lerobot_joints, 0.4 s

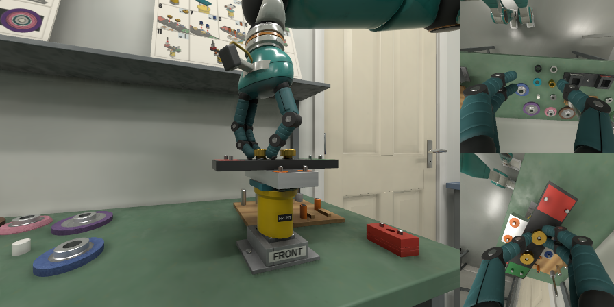R joints 132 74 -84 122 115 -87 49, 400 -152 166, 1 1 -100, 90 44 1, 13, tips 0 -15 144, 12 16 146, -12 15 146. L joints 144 90 -82 131 129 -96 -19, 320 210 233, 0 -1 -100, 4 100 -1, 64, tips 0 41 145, 12 -40 147, -12 -40 147. Torso joints 408. Base. Head -18 0. Camera 185 -28 160, 95 -31 0, -31 -95 0
{"right_j1.pos": 132.1, "right_j2.pos": 74.0, "right_j3.pos": -84.4, "right_j4.pos": 121.7, "right_j5.pos": 114.9, "right_j6.pos": -86.9, "right_j7.pos": 49.2, "right_grip.pos": 11, "right_thumb_x.pos": 0.0, "right_thumb_y.pos": -15.0, "right_thumb_z.pos": 144.4, "right_index_x.pos": 11.5, "right_index_y.pos": 15.8, "right_index_z.pos": 146.0, "right_middle_x.pos": -11.5, "right_middle_y.pos": 15.1, "right_middle_z.pos": 145.9, "left_j1.pos": 143.9, "left_j2.pos": 89.9, "left_j3.pos": -81.8, "left_j4.pos": 131.0, "left_j5.pos": 128.8, "left_j6.pos": -95.5, "left_j7.pos": -19.0, "left_grip.pos": 51, "left_thumb_x.pos": 0.0, "left_thumb_y.pos": 41.1, "left_thumb_z.pos": 145.2, "left_index_x.pos": 11.5, "left_index_y.pos": -39.9, "left_index_z.pos": 146.5, "left_middle_x.pos": -11.5, "left_middle_y.pos": -39.9, "left_middle_z.pos": 146.6, "t1.pos": 408.3, "forward.pos": 0.0, "left.pos": 0.0, "turn_left.pos": 0.0, "pan.pos": -18.0, "tilt.pos": 0.1}

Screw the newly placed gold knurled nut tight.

{"right_j1.pos": 136.7, "right_j2.pos": 73.9, "right_j3.pos": -90.0, "right_j4.pos": 121.7, "right_j5.pos": 116.1, "right_j6.pos": -84.2, "right_j7.pos": 99.6, "right_grip.pos": 0, "right_thumb_x.pos": 0.0, "right_thumb_y.pos": 12.0, "right_thumb_z.pos": 129.9, "right_index_x.pos": 11.5, "right_index_y.pos": -5.6, "right_index_z.pos": 136.8, "right_middle_x.pos": -11.5, "right_middle_y.pos": -6.1, "right_middle_z.pos": 136.5, "left_j1.pos": 144.0, "left_j2.pos": 89.8, "left_j3.pos": -81.7, "left_j4.pos": 130.9, "left_j5.pos": 128.8, "left_j6.pos": -95.6, "left_j7.pos": -19.0, "left_grip.pos": 51, "left_thumb_x.pos": 0.0, "left_thumb_y.pos": 40.9, "left_thumb_z.pos": 145.2, "left_index_x.pos": 11.5, "left_index_y.pos": -39.4, "left_index_z.pos": 146.5, "left_middle_x.pos": -11.5, "left_middle_y.pos": -39.3, "left_middle_z.pos": 146.6, "t1.pos": 407.8, "forward.pos": -0.1, "left.pos": 0.2, "turn_left.pos": 0.0, "pan.pos": -17.9, "tilt.pos": 0.1}
